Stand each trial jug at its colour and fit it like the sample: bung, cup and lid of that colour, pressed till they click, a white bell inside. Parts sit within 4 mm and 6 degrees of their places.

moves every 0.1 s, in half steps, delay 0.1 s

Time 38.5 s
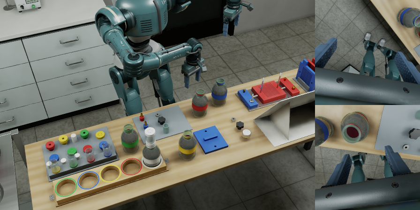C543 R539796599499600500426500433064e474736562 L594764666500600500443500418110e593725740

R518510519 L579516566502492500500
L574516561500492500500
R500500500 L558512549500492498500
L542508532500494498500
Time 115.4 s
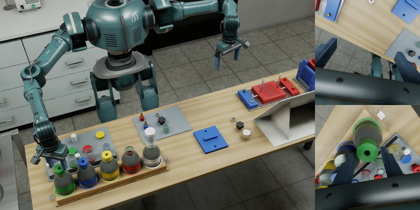C543 R392799479500600500403500526049e367739549 L576768598500600500419500441110e581729671

hold
hold
hold
hold
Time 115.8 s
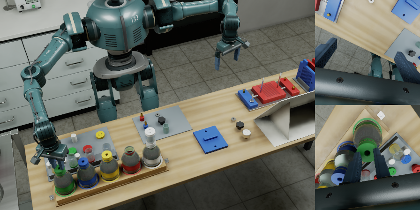C543 R392799479500600500403500526024e367739549 L576768598500600500419500441110e581729671

R500502500
R500510500
R500520500
R500526500
R500536500
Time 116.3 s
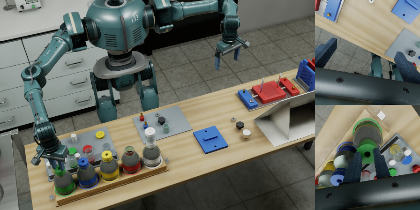C543 R392801479500600500403501526024e368740549 L576767598500600500419500441110e581729671

R500546500
R500554500
R500554500
hold
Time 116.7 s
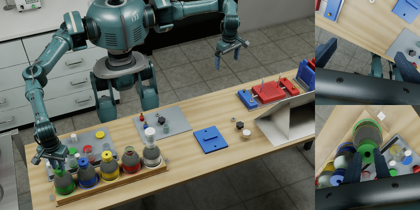C543 R392801479500600499403500526024e368740549 L576768599500600499419500441110e581729671

R500556500
hold
R500552500
R500530500e496502501
R499506502
R492490515
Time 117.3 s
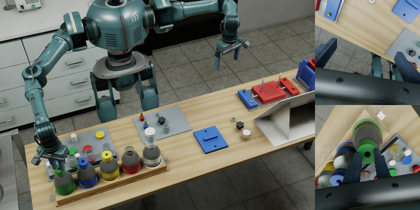C543 R392801479500600500403500526024e368739549 L576768598500600500419500441110e581729671

R481480536500500500532
R465476563
R454488581
R450510588
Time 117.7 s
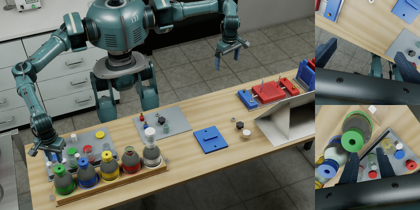C543 R386797491500600500403500526042e352738557 L576767598500600500419500441110e581729671

R452530590
R457550584e433496564
R463562578
R467568575
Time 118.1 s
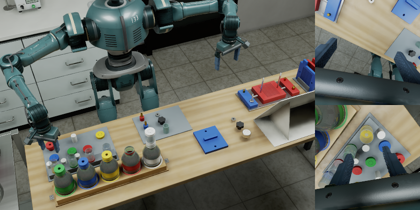C543 R376807509500600500403500526056e337738571 L576768598500600500419500441110e581729671

R465570576
R463568577
R464564574
R464560574
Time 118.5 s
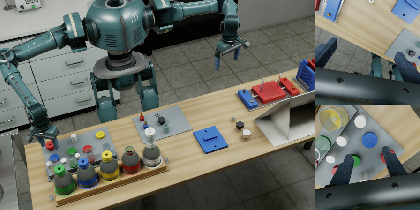C543 R370820524500600500403500526056e330738579 L576767598500600500419500441110e581729671

R468556571499500498500
R474546557
R481532538
R491516519
